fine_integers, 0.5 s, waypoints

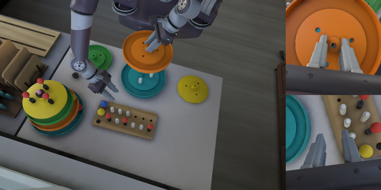R 488 -160 120, 12 56 -82, 98 -22 -1, 32. L 308 -35 279, 14 -50 -86, -96 -27 0, 26. Base. Camera 837 -24 887, -44 0 -90, -16 98 8
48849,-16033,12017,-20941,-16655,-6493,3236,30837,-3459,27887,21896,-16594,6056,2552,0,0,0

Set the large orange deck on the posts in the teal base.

48838,-16030,12025,-20944,-16658,-6491,3236,30677,-3591,27446,22578,-15865,6220,0,-17,27,1
